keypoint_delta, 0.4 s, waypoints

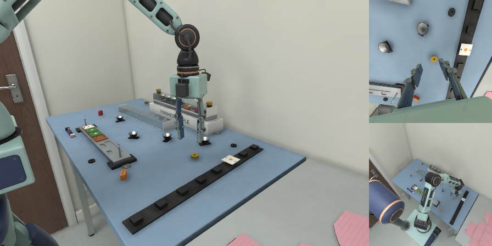R 6 272 645, 0 100 0, 89 0 -46, 54. Base. Camera 355, -2 34 94, 100 4 0

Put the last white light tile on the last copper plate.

R608511448516501520487500481
